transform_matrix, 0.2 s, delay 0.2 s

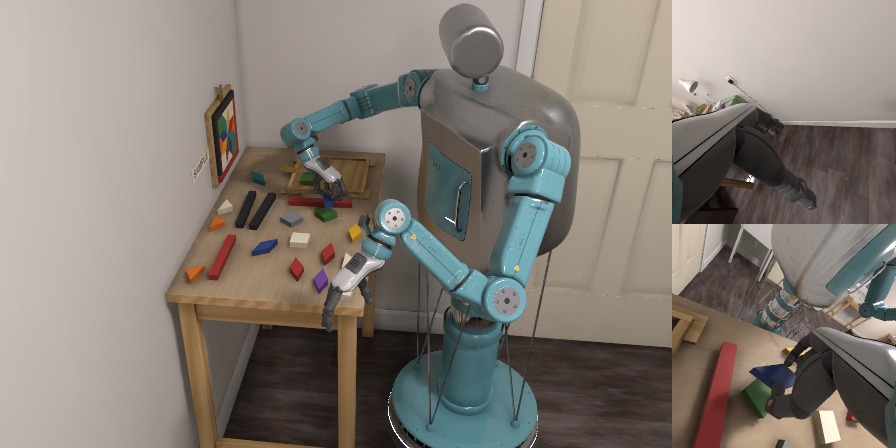R 303 -349 60, -2 -2 -100, -51 86 0, 18, tips 17 24 107, 17 69 108, 6 44 65. L 507 242 148, 0 0 -100, -95 -30 0, 96, tips 15 12 123, 21 -106 124, 4 -106 125. Base. Camera 966 1262 1052, -33 -78 -53, -92 39 0
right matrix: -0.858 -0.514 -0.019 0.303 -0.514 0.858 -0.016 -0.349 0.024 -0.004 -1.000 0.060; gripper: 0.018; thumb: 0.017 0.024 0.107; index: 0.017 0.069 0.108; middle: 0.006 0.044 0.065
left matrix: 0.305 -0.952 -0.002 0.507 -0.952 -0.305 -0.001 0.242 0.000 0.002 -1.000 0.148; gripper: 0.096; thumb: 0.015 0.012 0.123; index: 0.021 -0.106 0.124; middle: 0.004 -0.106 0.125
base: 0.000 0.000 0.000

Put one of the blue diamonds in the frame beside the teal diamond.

right matrix: -0.917 -0.399 -0.027 0.272 -0.399 0.917 -0.014 -0.448 0.030 -0.002 -1.000 0.060; gripper: 0.003; thumb: 0.017 0.035 0.103; index: 0.019 0.058 0.104; middle: 0.006 0.045 0.063
left matrix: 0.305 -0.952 -0.002 0.507 -0.952 -0.305 0.000 0.242 -0.001 0.001 -1.000 0.148
